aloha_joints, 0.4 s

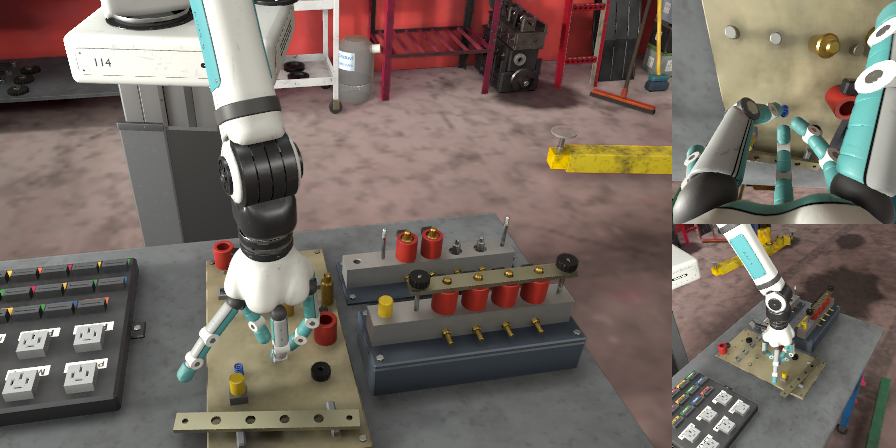R joints -29 47 102 0 31 -28, 522 259 904, 0 0 -100, 56 83 1, 19, tips 0 -17 147, 113 -37 129, 10 14 147, -10 14 147, -112 -36 129. Torso joints 804. Camera 1068 368 1477, -81 -5 -58, -6 100 1
[-0.508, 0.820, 1.780, 0.007, 0.535, -0.480, 0.12, 0.000, -0.017, 0.147, 0.113, -0.037, 0.129, 0.010, 0.014, 0.147, -0.010, 0.014, 0.147, -0.112, -0.036, 0.129, 0.804]

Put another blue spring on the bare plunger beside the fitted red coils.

[-0.507, 0.857, 1.765, 0.007, 0.514, -0.480, 0.07, 0.000, -0.013, 0.147, 0.114, -0.037, 0.128, 0.008, 0.011, 0.147, -0.007, 0.010, 0.147, -0.112, -0.037, 0.129, 0.804]
